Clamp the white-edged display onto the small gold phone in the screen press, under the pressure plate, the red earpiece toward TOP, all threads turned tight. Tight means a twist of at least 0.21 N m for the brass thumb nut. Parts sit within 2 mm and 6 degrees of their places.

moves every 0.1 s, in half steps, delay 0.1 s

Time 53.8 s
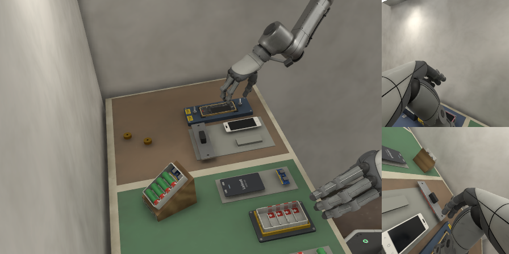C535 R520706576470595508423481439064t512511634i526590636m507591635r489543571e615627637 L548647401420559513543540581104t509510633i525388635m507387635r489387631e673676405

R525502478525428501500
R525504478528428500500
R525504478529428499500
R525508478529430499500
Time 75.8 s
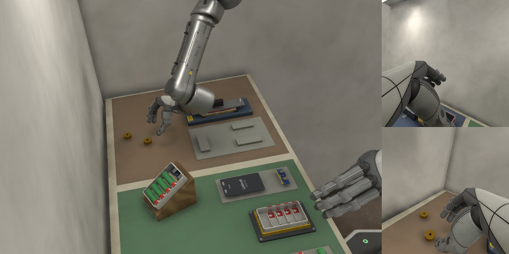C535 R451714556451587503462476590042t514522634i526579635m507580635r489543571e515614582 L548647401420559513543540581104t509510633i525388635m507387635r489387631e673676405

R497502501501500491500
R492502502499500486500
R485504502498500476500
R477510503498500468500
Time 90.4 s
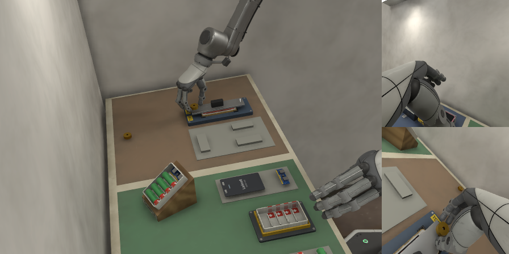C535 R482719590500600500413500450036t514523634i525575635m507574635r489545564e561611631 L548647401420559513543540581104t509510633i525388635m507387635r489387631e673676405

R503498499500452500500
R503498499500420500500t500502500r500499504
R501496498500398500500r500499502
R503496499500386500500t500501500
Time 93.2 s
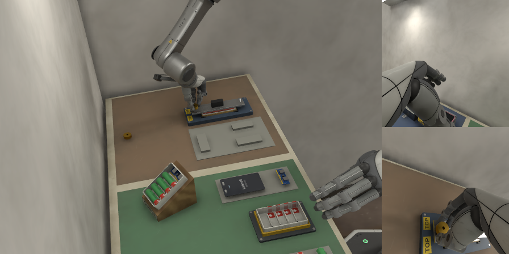C535 R483719590500600501544499590019t515530634i526565636m506565635r489543568e522608597 L548647400420559513543540581104t509510633i525388635m507387635r489387631e673676405

R504498498499618502500t501515496m500493497r500501497
R504498498499620502500t500515496r500501497
R504498498500620500500t500515496r500501497
R502498497500618500500t500515496
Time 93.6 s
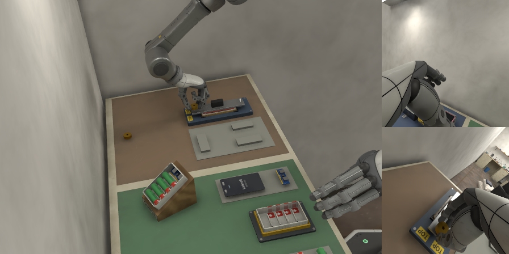C535 R483719590500600501596500527019t515530634i526565636m506565635r489544563e523618595 L548647401420559513543540581104t509510633i525388635m507387635r489387631e673676405

R501498498499618502500t500515496r500501498
R503498499499618502500t500515496
R503498499499618502500t500515495r500502499
R501498498499618502500t500515495
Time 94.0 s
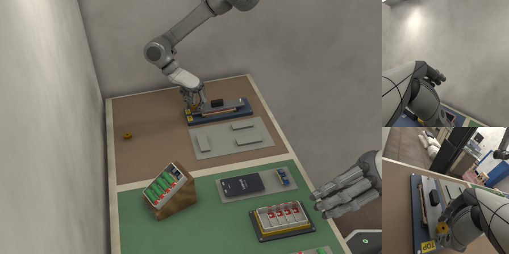C535 R483719590501600501583500443019t515530634i526565636m506565635r489545561e530624601 L548647401420559513543540581104t509510633i525388635m507387635r489387631e674676405

R501498498498618503500t500516495
R500498500498618503500t500516496
R500496500498618503500t500516496m500494498
R500498500499618502500t500516496
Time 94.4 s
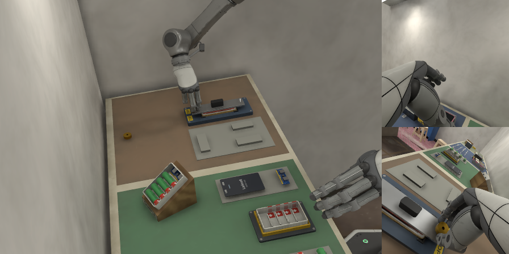C535 R482720589501600501511501401019t515530634i526565636m506564635r489547560e544619618 L548647401420559513543540581104t509510633i525388635m507387635r489387631e674676405

R502498501501618503500t499516496m500495498
R502498501501610503500t500509498i499496499m500497499
R502498501501596503500t500501500i500501500m500501500
R504498500501566503500t500499500
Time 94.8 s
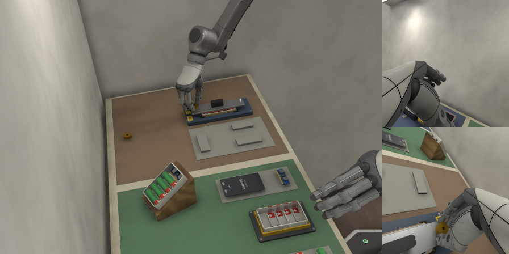C535 R482719589501600501433501426019t515529634i526564636m506564635r489547560e557611629 L548647401420559513543540581104t509510633i525388635m507387635r489387631e673676405

R504498500501532503500i500501500m500501500
Rt500499500i500501500
Rm500501500
Rt499495499i500505499m500505499
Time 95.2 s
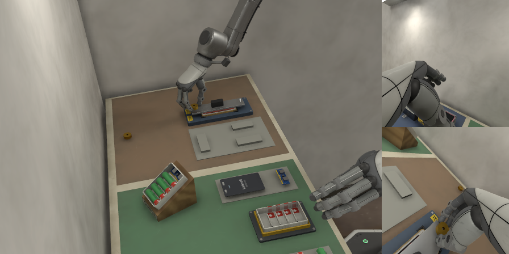C535 R482719590501600500413501450023t515527634i526567636m506566635r489547560e561611631 L548647400420559513543540581104t509510633i525388635m507387635r489387631e673676405

Rt499494500i500511499m500510500r500498505
Rt499496500i499510499r500497507
Rt500500501i500505500r500497507
R504496498500482500500t500502500r500499506
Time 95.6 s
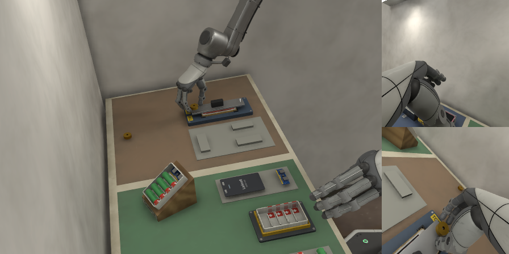C535 R482719590500600500413501450037t514522634i526576635m506575635r489545565e561611631 L548647401420559513543540581104t509510633i525388635m507387635r489387631e673676405

R504498498500452500500t500503500
R503498499500420500500
R503498499498398499500r500500501
R503496499498386499500r500500501
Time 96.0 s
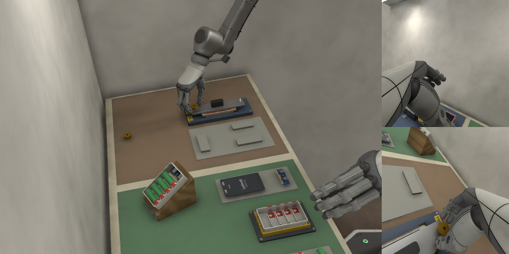C535 R482720589500600501434501425035t514525634i526576635m506576635r489544570e558612629 L549647401420559513543540581104t509510633i525388635m507387635r489387631e673676405

R503494499500382500500
R504494500501382498500
R504496500502382497500
R504496500502382497500
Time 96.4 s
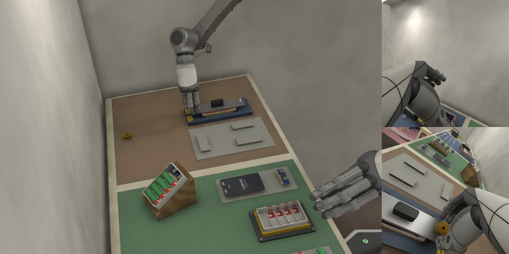C535 R482720589499600500513500401035t514525634i526576635m506576635r489544571e544618618 L548647401420559513543540581104t509510633i525388635m507387635r489387631e673676405

R504494500502382497500
R504494500502384497500
R503494499501382498500
R503494499503382499500
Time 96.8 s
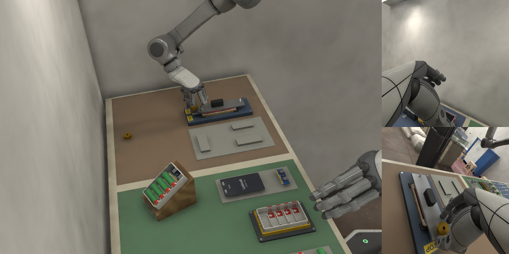C535 R483720590499600499584500446035t514525634i526576635m506576635r489544571e530624601 L548647401420559513543540581104t509510633i525388635m507387635r489387631e673676405

R503496502503382499500
R503496502503382499500t500503500i500497500m500497500
R501496503503382499500t501505500i500496500m500495500
R500496500503382499500i500496500
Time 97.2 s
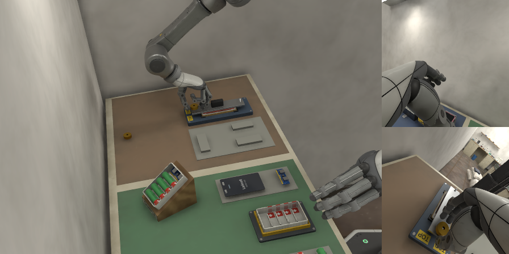C535 R483720590499600499596501529034t514526634i526576635m506576635r489544571e523617595 L548647401420559513543540581104t509510633i525388635m507387635r489387631e674676405

R500496500501382498500t501504500i500496500m500495500
R500496500501392498500t500499500i500496500m500495500
R503496499500408500500i500496500m500495500
R504496500500432500500i500496500m500495500
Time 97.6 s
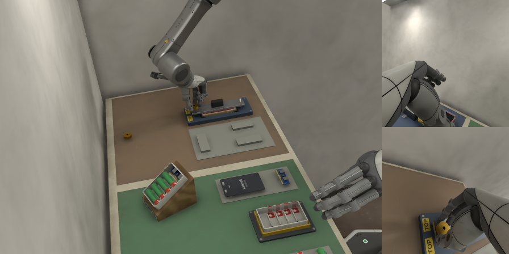C535 R482720590500600500542500591025t515528634i526570635m506569635r489544571e522608597 L548647400420559513543540581104t509510633i525388635m507387635r489387631e674676405

R503496499502458501500i500496500m501498500
Ri500495500m501501500
R501498498500506500500i499495500
R503498499500530500500t500505499i499499499m500497499
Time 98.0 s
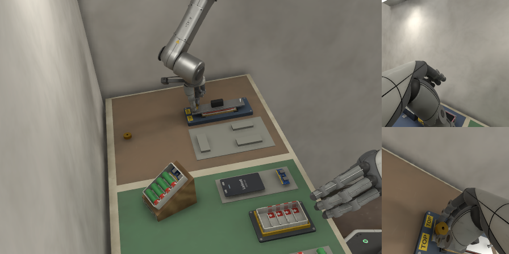C535 R482719591500600501509499600023t515527634i526566635m507566636r489544571e523603599 L548647401420559513543540581104t509510633i525388635m507387635r489387631e673676405

R504498498499554502500t501510498i499497498m499493498r500500497
R505498499499578502500t501512497i499496498
R505498499500600500500t501512497i499494498m499492497r500500497
R504498498500612500500t501513497r500500497
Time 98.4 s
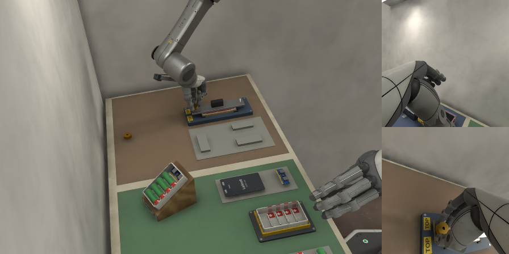C535 R482720590500600500544500590020t515529634i526565635m507566636r489544569e522608597 L548647401420559513543540581104t509510633i525388635m507387635r489387631e673676405

R504496498500616500500t501514497i498493498m500492497r500500497
R504496498499616502500t501515496i498492497m500491496r500500497
R504498498499616502500t501515496r500501497
R504498498499616502500t500515496r500501497
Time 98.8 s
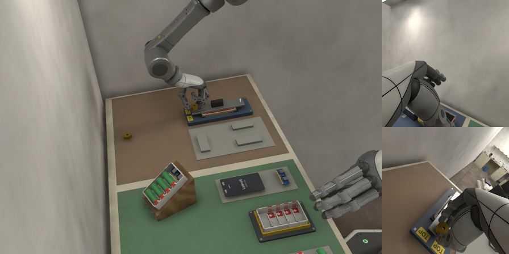C535 R483720590500600501597500525019t515530634i526566635m506566636r489544566e523618595 L548647401420559513543540581104t509510633i525388635m507387635r489387631e674676405

R502498497499616502500t500515496r500501497
R502498497499616502500t500515496r500501497
R502498497499614502500t500515496
R501498498499616502500t500515496r500501499
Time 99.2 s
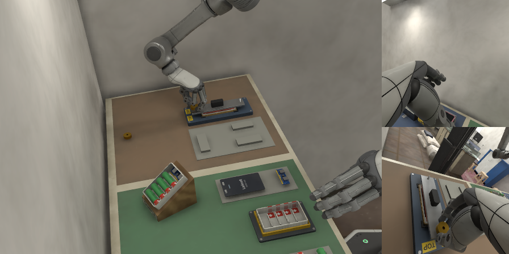C535 R483720590501600501582500443019t515530634i526565635m506565635r489545562e530624601 L548647401420559513543540581104t509510633i525388635m507387635r489387631e674676405

R501498498499616502500t500515496i499492498r500501499
R501498498500616504500t500515496
R501498498500616504500t500515496
R501498498498616503500t500515496
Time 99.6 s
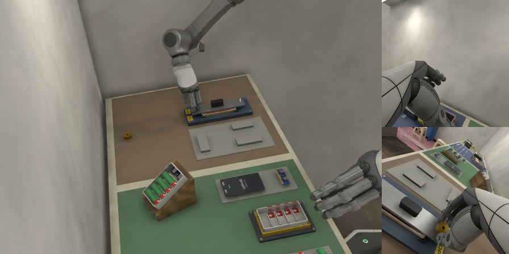C535 R482720590501600501510501400019t515530634i526565635m506565635r489546560e544619618 L548647401420559513543540581104t509510633i525388635m507387635r489387631e674676405

R501498498499616502500t499515496
R501498498501608503500t500508498i499496499m500496498
R501498498502594504500t500501500i500501500m500501500
R503498499501564503500t500500499
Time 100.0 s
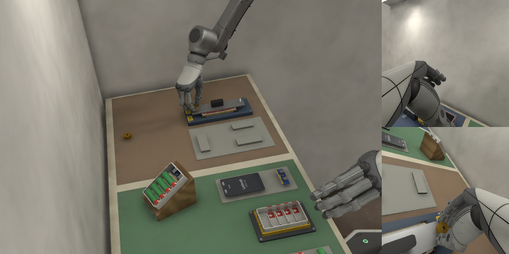C535 R482720590502600500432501427019t515530634i526565635m506565635r489546560e557611629 L548647401420559513543540581104t509510633i525388635m507387635r489387631e673676405

R503498499501530503500t500500499i500501500m500501500
Rt500499500i500501500m500501500
Ri500501500
Rt499496500i500505500m500505500r500500501
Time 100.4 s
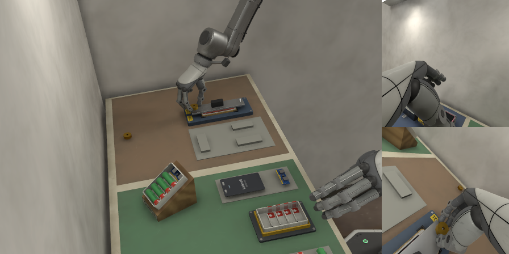C535 R482720590501600500413500450023t515528634i527567635m507567635r489546560e561611631 L548647401420559513543540581104t509510633i525388635m507387635r489387631e673676405

Rt499495500i499508500m500509500r500498505
Rt499496500r500497507
Rt500499500i499505500r500497507
R503498499500482500500t500502500r500499506
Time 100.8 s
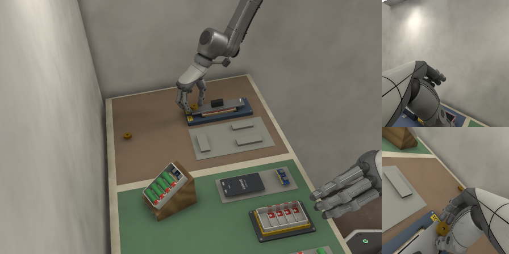C535 R482720590500600500413500450035t514523634i526574635m507575635r489544564e561611631 L548647401420559513543540581104t509510633i525388635m507387635r489387631e673676405

R503498499500452500500r500500504
R503496499500420500500
R504496498500398500500r500500501e448520466
R503496499500386500500r500500501
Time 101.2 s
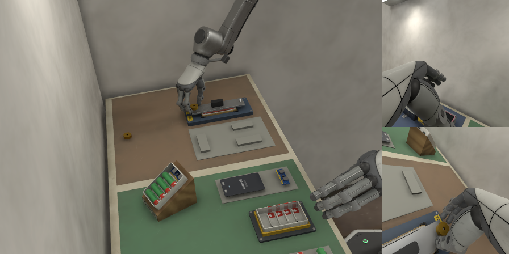C535 R482720589500600500434500425035t514525634i525576635m507576635r489543570e557612629 L548647401420559513543540581104t509510633i525388635m507387635r489387631e673676405

R504498500499382497500
R504496500499382497500
R505496499501382498500
R505494499504382498500
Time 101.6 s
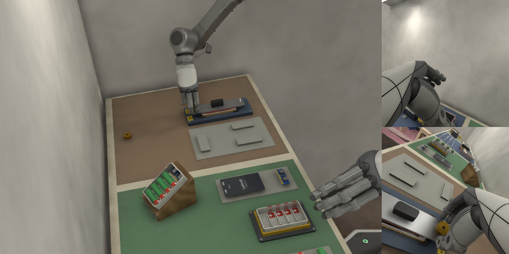C535 R482720589499600499513500401035t514525634i525576635m507576635r489543571e544619617 L548647401420559513543540581104t509510633i525388635m507387635r489387631e673676405

R504494500504382498500
R504494500502384497500
R504494500502382497500
R504496500503382499500
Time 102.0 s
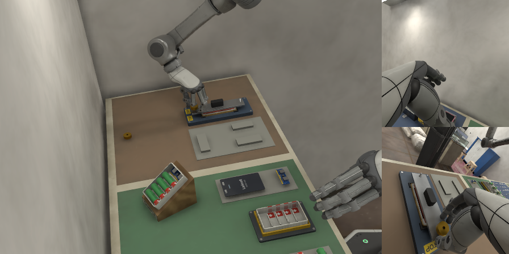C535 R483720590499600499584500446035t514525634i525576635m507576635r489543571e530624601 L548647400420559513543540581104t509510633i525388635m507387635r489387631e673676405

R502496501503382499500
R502496501503382499500t500503500i500497500m500496500
R501494503503382499500t501504500i500495500m500495500
R501496503503382499500t501504500m500495500
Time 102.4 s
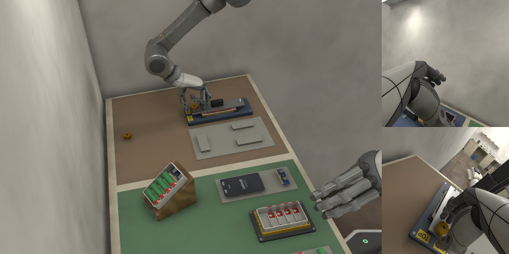C535 R483720590499600499596501529034t514525634i525576635m507575635r489543571e523618595 L548647401420559513543540581104t509510633i525388635m507387635r489387631e674676405

R502496501501382498500t501504500i500495500m500495500
R501496498501392498500t500499500i500495500m500495500
R503496499500408500500i500495500m500495500
R503496499500432500500i500495500m500495500
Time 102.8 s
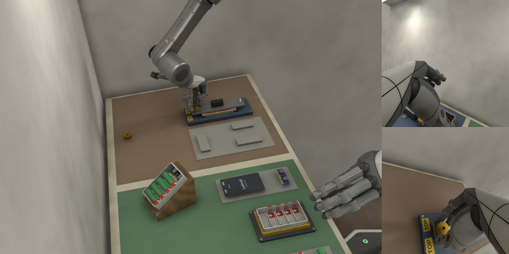C535 R482720590500600500542500591025t515528634i526569635m507569635r489543571e522608597 L548647401420559513543540581104t509510633i525388635m507387635r489387631e674676405

R503496499502458501500i500495500m500498500
Rt500503499i500498499
R501498498500506500500t501510498i499496498m500496498r500500498
R502498497500530500500t501513497i499495498m500494497r500500497
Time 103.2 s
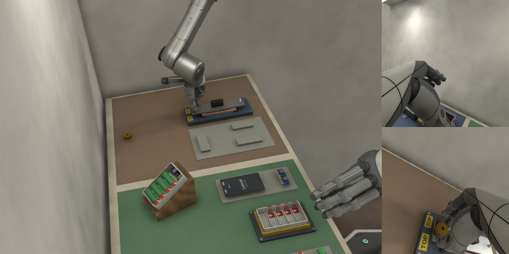C535 R483719591500600501509499600022t515527634i526566636m506565636r489543571e523604599 L548647401420559513543540581104t509510633i525388635m507387635r489387631e673676405

R503498499499554502500t501511498r500500497
R503498499499578502500t501512498i499493498m500493497r500500497
R503498499500600500500t501513497r500500497
R504498498500614500500t501515496i498492497m500492496r500500497
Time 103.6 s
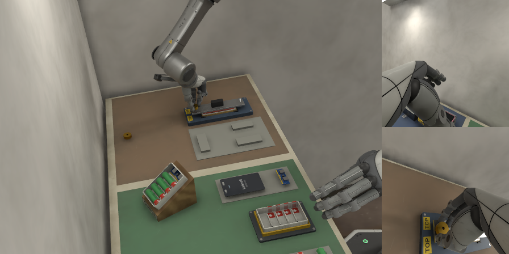C535 R483720590500600500544500590019t515530634i526566635m507565635r489543568e522608597 L548647401420559513543540581104t509510633i525388635m507387635r489387631e673676405

R504498498500618500500t501515496r500500497
R504498498499618502500t501515496r500501497
R504498498499618502500t501514496r500501497
R504498498499618502500t500514496r500501497
